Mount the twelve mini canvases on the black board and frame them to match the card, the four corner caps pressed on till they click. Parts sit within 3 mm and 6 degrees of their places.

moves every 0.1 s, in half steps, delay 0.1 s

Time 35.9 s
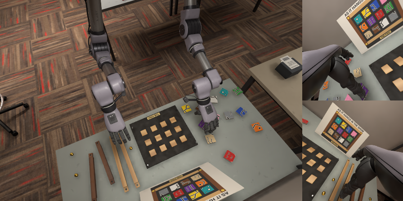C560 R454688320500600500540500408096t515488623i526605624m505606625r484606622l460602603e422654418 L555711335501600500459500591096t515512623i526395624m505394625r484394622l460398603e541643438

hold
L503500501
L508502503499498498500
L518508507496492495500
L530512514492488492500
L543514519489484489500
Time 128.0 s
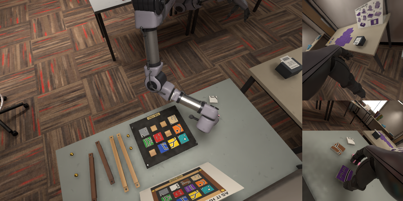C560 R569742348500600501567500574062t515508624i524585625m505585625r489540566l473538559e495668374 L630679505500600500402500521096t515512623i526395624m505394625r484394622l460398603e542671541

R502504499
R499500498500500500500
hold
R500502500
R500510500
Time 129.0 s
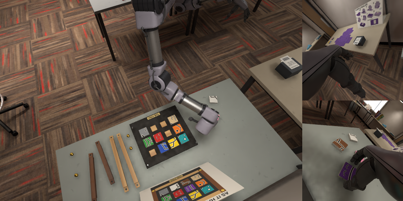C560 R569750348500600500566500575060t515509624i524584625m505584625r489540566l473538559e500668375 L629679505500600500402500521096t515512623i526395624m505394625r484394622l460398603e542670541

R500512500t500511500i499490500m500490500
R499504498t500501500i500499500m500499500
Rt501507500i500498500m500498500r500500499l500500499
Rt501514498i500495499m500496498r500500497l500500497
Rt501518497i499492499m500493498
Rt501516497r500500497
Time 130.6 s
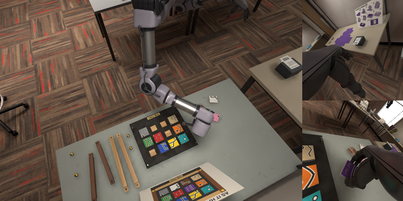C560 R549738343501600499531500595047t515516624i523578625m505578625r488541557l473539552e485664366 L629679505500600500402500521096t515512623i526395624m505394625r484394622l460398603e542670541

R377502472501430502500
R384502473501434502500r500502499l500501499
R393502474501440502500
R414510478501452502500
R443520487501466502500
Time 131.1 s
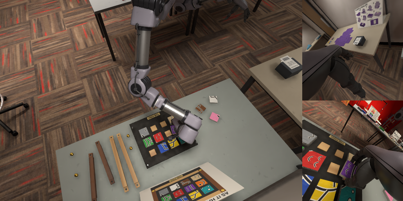C560 R520739336501600500475501597047t515516624i523578625m505578625r488543556l472540551e475660363 L629679505500600500402500521096t515512623i526395624m505394625r484394622l460398603e542670541

R469522494501480502500
R488518498
R497510499
hold
hold
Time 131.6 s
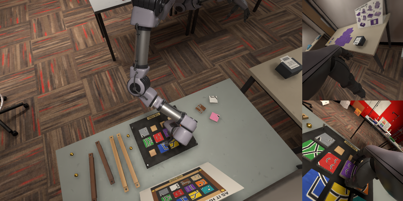C560 R512743334500600500460500592047t515516624i523578625m505578625r488543555l472540551e475661364 L629679505500600500402500521096t515512623i526395624m505394625r484394622l460398603e542670541

hold
R501506502
R503512501500498500500
R503516501
R502520499
R500518500
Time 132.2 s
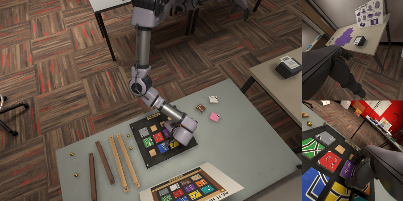C560 R512745334500600500459500591047t515516624i523578625m505578625r488543555l472540551e477662365 L629679505500600500402500521096t515512623i526395624m505394625r484394622l460398603e542670541

R500514500t501513498i500493499m500494499
R500508500t500505500i500498500m500498500
R501506502t500499500i500501500m500501500
hold
Ri500501500m500501500
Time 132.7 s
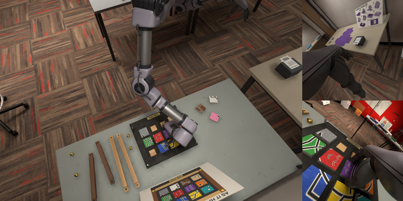C560 R512749334500600500459500591049t515515624i523579625m505579625r488543555l472540551e480663366 L629679505500600500402500521096t515512623i526395624m505394625r484394622l460398603e542670541

Rt500499500i500501500m500501500
R500500500t500499500i500502500m500502500
R500498500
R500490500t500499500i500501500m500501500
R500478500
R505462502m500499500
R513452510500502500500t500498500i500501500m500501500r500498503l500499503
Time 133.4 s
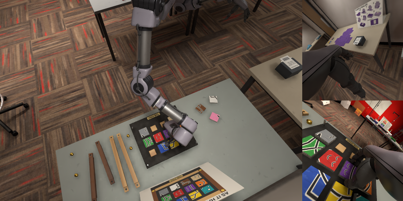C560 R512745334500600500459500591053t515513624i524581625m505581625r488543555l472540551e476662365 L629679505500600500402500521096t515512623i526395624m505394625r484394622l460398603e542670541

R538464529500508500500t500495500i500504500m500504500r500497506l500499504
R563484547500512500500t500496500r500498507l500499504
R592494568500514500500r500498506l500499505
R604498577500518500500r500499505
R609500584502520499500i500501500m500501500l500499504
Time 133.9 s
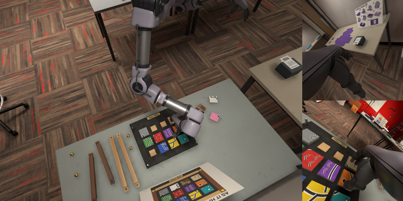C560 R526739344500600499466501594061t515509624i524585625m505585625r489541562l473539555e479665370 L629679505500600500402500521096t515512623i526395624m505394625r484394622l460398603e542671541

R612500585502518499500l500499502
R614500584500518500500
R615500586500520500500
R612500585500520500500
R612500585500518500500
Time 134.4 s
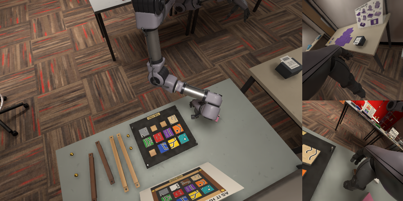C560 R560739370500600500486500599062t515508624i524585625m505585625r489540566l473538559e505672391 L629679505500600500402500521096t515512623i526395624m505394625r484394622l460398603e542671541

R615500586499518498500
R608500580499518498500
R592506569500516500500
R574514558500512500500
R546516537499508498500
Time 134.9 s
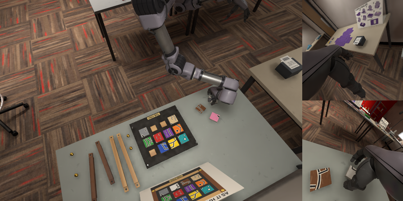C560 R586739390499600500501500600062t515508624i524585625m505585625r489540566l473538559e524669402 L629679505500600500402500521096t515512623i526395624m505394625r484394622l460398603e542671541

R522516517499504498500
R506510504
hold
hold
hold
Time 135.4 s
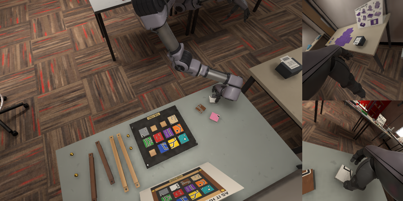C560 R593742395500600500505500600062t515508624i524585625m505585625r489540566l473538559e530666404 L629679505500600500402500521096t515512623i526395624m505394625r484394622l460398603e542670541

hold
hold
R500510500500502500500
R499522498
R499534498
R499538498t500502500i500498500m500498500
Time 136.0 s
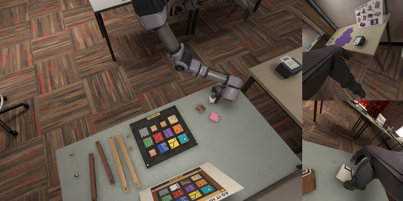C560 R593746395500600500506500600062t515508624i524585625m505585625r489540566l473538559e531665403 L629679505500600500402500521096t515512623i526395624m505394625r484394622l460398603e542670541

R500534500t500506500i499494500m500495500
R500524500t500509500i499491500m500492500
R500512500t500511500i499489500m500490500
Rt500501500i500499500m500499500
Rt501507500i500498500m500499500r500501499l500500499
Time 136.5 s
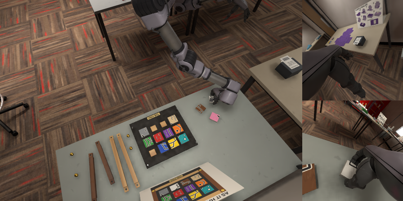C560 R593753394500600500506500600049t514514625i523578625m505578625r489540566l473538559e535663401 L629679505500600500402500521096t515512623i526395624m505394625r484394622l460398603e542670541

Rt501514498i500496499m500497499r500500497l500500497
Rt502517497i499493499m500493498
Ri499492499r500500497
R501500502t501517497i499489499m500490498r500500497l500500498
R501492502l500500498
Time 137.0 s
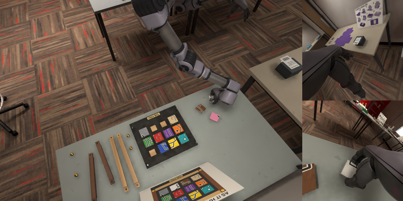C560 R593753394500600500506500600047t515517624i523579625m505579625r489540562l473538556e535663401 L629679505500600500402500521096t515512623i526395624m505394625r484394622l460398603e542670541

R499480498r500500497l500500498
R489460494502504499500r500501497l500501498
R475444487502508499500
R448448474500516500500r500501498l500501498
R423460461500524500500
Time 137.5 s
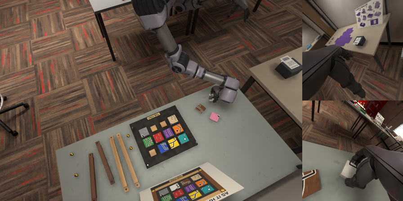C560 R589743393501600500510500599047t514516624i523578625m505578625r488541558l473539553e526668403 L629679505500600500402500521096t515512623i526395624m505394625r484394622l460398603e542670541

R398480448501530502500
R384494441501534502500r500501499l500501499
R381500440500536500500
R378502439500538500500
R381502440502536499500
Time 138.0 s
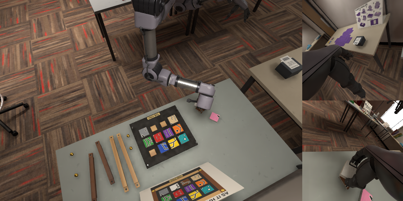C560 R557739377500600499543501590047t514516624i523578625m505578625r488542556l472540552e482674393 L629679505500600500402500521096t515512623i526395624m505394625r484394622l460398603e542670542

R380500438502536499500
R380500438500536500500
R382500441500536500500
R384500443502536499500
R383502439502536499500
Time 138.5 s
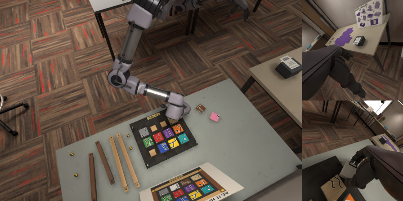C560 R528739362500600500568500573047t514516624i523578625m505578625r488542556l472540552e451658375 L629679505500600500402500521096t515512623i526395624m505394625r484394622l460398603e542670542

R382502437500536500500
R386500442500534500500
R398500448499530498500
R411502453500528500500
R437510468500520500500
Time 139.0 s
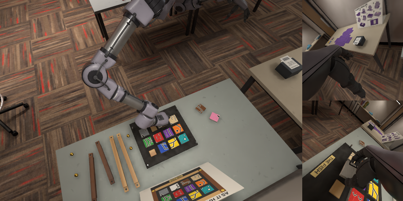C560 R497739347500600500588500548047t514516624i523578625m505578625r488542556l472540552e435626354 L629679505500600500402500521096t515512623i526395624m505394625r484394622l460398603e542670542

R462518481500512500500
R482522493
R494518496501502502500
R500510500
hold
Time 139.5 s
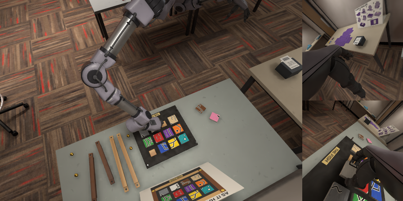C560 R490743343500600500592500540047t514516624i523578625m505578625r488542556l472540552e435625354 L629679505500600500402500521096t515512623i526395624m505394625r484394622l460398603e542670541

R500500500
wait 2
R500504500
R498510501499502498500
R498516501t503517497r500501499l500501499
R500518500
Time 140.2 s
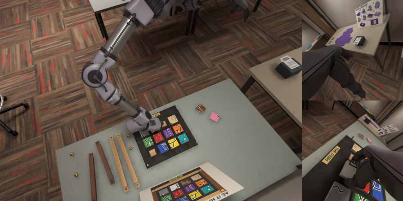C560 R490745343500600500592500539047t514516624i523578625m505578625r488542556l472540551e435627355 L629679505500600500402500521096t515512623i526395624m505394625r484394622l460398603e542670541

R500516500
R500512500t501513498i499493499m500494499
R500508500t500505500i500498500m500498500
R500504500t499500500i500501500m500501500
R500502500t499500500
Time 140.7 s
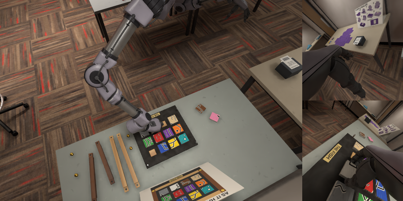C560 R490748343500600500592500539048t515515624i523578625m505578625r488543555l472541551e435632359 L629679505500600500402500521096t515512623i526395624m505394625r484394622l460398603e542670541

Rt500499500i500501500m500501500
Ri500501500m500501500
Rt500498500i500502500m500502500
hold
R500494500
R500486500t500498500m500499500
R502470499m500499500r500499501l500499501
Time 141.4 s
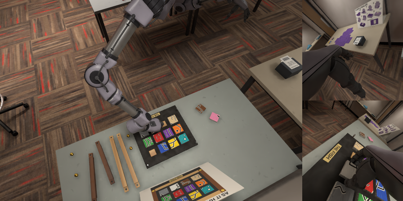C560 R490748343500600500592500539054t515513624i524581625m505581625r488543555l472541551e435630358 L629679505500600500402500521096t515512623i526395624m505394625r484394622l460398603e542670541

R504454500m500500499r500499505l501498505
R517456508500498500500t500497500i500504500m500504500r500499506l501497505
R536474517502494499500t500496500m500505500r500500506l501498506
R560490529502492499500r500499505l500499504
R584498538500490500500r500499504l500500503
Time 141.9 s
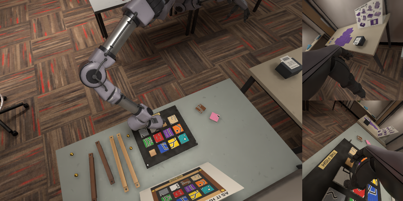C560 R495739345500600500591500542060t515509624i524585625m505584625r488542562l473537557e435623353 L629679505500600500402500521096t515512623i526395624m505394625r484394622l460398603e542670541

R601500544500488500500r500498503l500500502
R614500549499486498500r500499502
R619500550497486499500
R620500553498486501500
R621500555500484500500
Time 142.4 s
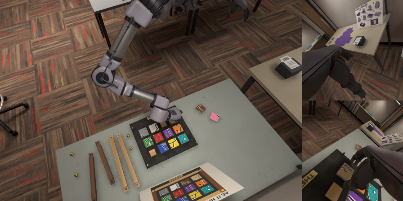C560 R521739357501600500586499552062t515508624i524585625m505585625r489540566l473537559e440646369 L629679505500600500402500521096t515512623i526395624m505394625r484394622l460398603e542671541

R620500551500484500500
R619500550500486500500
R618498552500486500500
R605504547498486501500
R588512539497488499500
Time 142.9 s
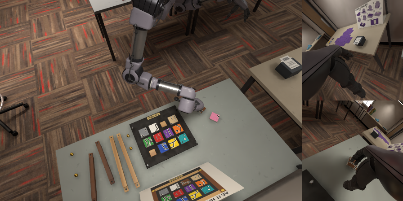C560 R557739372500600500576499564062t515508624i524585625m505585625r489540566l473537559e475673394 L629679505500600500402500521096t515512623i526395624m505394625r484394622l460398603e542671541

R562516528500492500500
R530516515500496500500
R511512506
R503506501
hold
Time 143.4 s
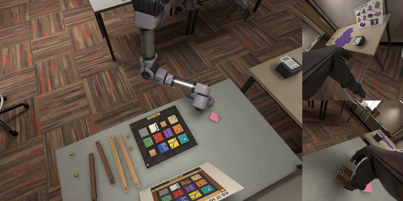C560 R569742378500600500573500569062t515508624i524585625m505585625r489540566l473537559e486675399 L629679505500600500402500521096t515512623i526395624m505394625r484394622l460398603e542671541

hold
hold
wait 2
R497500499
hold
hold
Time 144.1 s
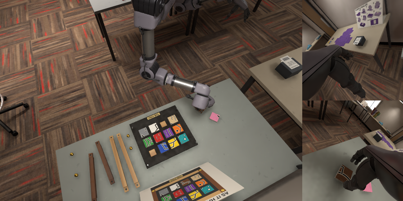C560 R569742378501600500573500568062t515508624i524585625m505585625r489540566l473537559e486675398 L629679505500600500402500521096t515512623i526395624m505394625r484394622l460398603e542670541

hold
R500510500
R500522500
R503532501
R503538501t500502500i500498500m500498500
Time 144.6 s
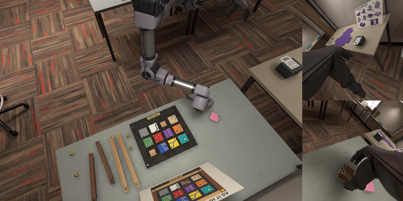C560 R569747378500600500573500568062t515508624i524585625m505585625r489540566l473537559e488675399 L629679505500600500402500521096t515512623i526395624m505394625r484394622l460398603e542670541

R501534502501500502500t500505500i500495500m500495500
R500526500t500508500i499492500m500492500
R500514500t500511500i499490500m500490500
Rt500501500i500499500m500499500
Rt501505500i500498500m500499500r500500499l500500499
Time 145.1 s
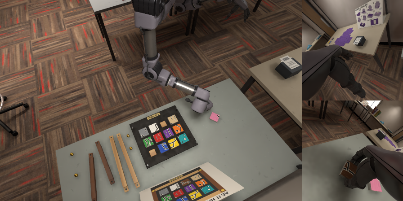C560 R569753378500600500573500568049t515514625i523578626m505578625r489540566l473537559e490675398 L629679505500600500402500521096t515512623i526395624m505394625r484394622l460398603e542670541

Rt501512498i500496499m500496499r500500497l500500498
Rt501518497i499492499m500492498l500500497
Rt501516497r500500497
Rt501517498i499489499m500490498r500500497l500500498
Rl500500498
R500494500t501517497r500500497l500500498
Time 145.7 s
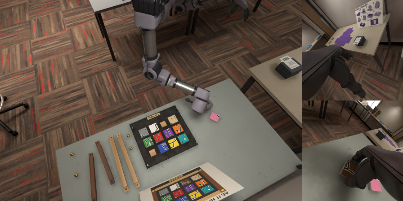C560 R569753378500600500573500568047t515516624i523578625m505578625r489540561l473537556e490675398 L629679505500600500402500521096t515512623i526395624m505394625r484394622l460398603e542670541

R500484500r500501497l500500498
R491466495500494500500
R478444490500486500500r500501497l500501498
R451442477500474500500
R417456463500456500500
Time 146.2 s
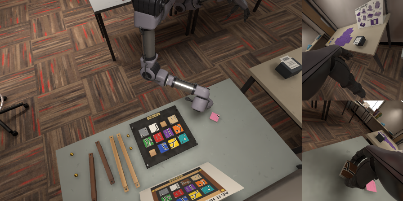C560 R566743376500600500568500574047t514515624i523577626m505577625r488541557l473538553e483674394 L629679505500600500402500521096t515512623i526395624m505394625r484394622l460398603e542670541

R393476452500442500500t502518497r500501499l500501499
R379492445501432502500
R374500443503430501500
R372500444503430501500r500501500l500501499
R372500444501430502500
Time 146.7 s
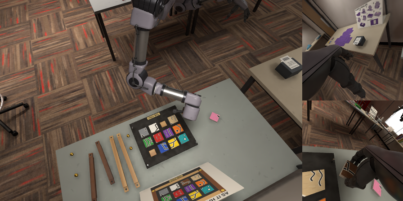C560 R535739363501600500516500599047t514515624i523577626m505577625r488542556l472539552e467665375 L629679505500600500402500521096t515512623i526395624m505394625r484394622l460398603e542670541

R377502446501432502500
R393506452501440502500
R417514463501454502500
R447520477501470502500
R474522489499486503500
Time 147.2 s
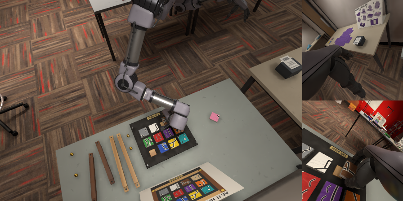C560 R508740351501600500466500594047t514515624i523577626m505577625r488543556l472540551e460659370 L629679505500600500402500521096t515512623i526395624m505394625r484394622l460398603e542670541

R492518497498494501500
hold
hold
hold
R499504498501502502500
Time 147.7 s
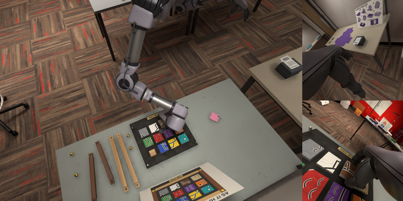C560 R505743350500600500459500591047t514515624i523577626m505577625r488543556l472540551e461661371 L629679505500600500402500521096t515512623i526395624m505394625r484394622l460398603e542670541

R499510498
R499516498500502500500
R500520500
R500518500498502501500
R502512499t502514498i500493499m500494499
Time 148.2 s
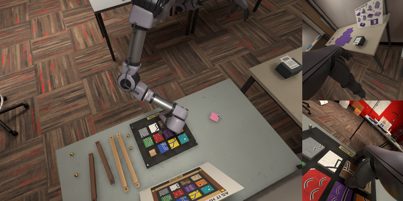C560 R505747350500600500461500592047t514515624i523577626m505577625r488543556l472540551e464663373 L629679505500600500402500521096t515512623i526395624m505394625r484394622l460398603e542670541

R499508498500500500500t501505500i500498500m500498500
Rt500499500i500501500m500501500
R500502500
Rt500499500i500501500m500501500
Rt500499500
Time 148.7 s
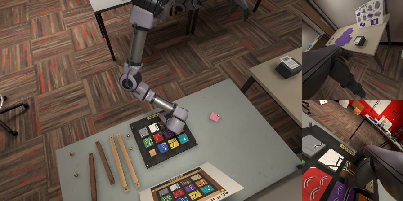C560 R505749349500600500461500592050t514514624i523579626m505579625r488543556l472540551e464663373 L629679505500600500402500521096t515512623i526395624m505394625r484394622l460398603e542670541

Rt500497500i500502500m500502500
R500498500i500502500m500502500
R500490500t500496500
R502478499
R506462500500502500500t500497500
R518452501500506500500t500496500i500502500m500501500
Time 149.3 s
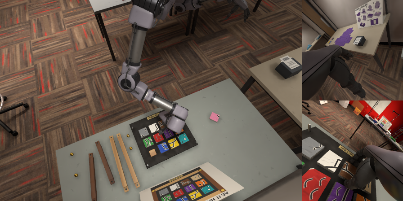C560 R505745350500600500461500592056t514511624i524581626m505581625r488543556l472540551e463662372 L629679505500600500402500521096t515512623i526395624m505394625r484394622l460398603e542670541

R548464506500516500500i500505500m500504500r500498504l500499504
R578484510502526499500r500499505l501498505
R612494518502534499500r500499505l501498506
R627498518500540500500r500499506l500499504
R637500520500544500500t501500500l500500503
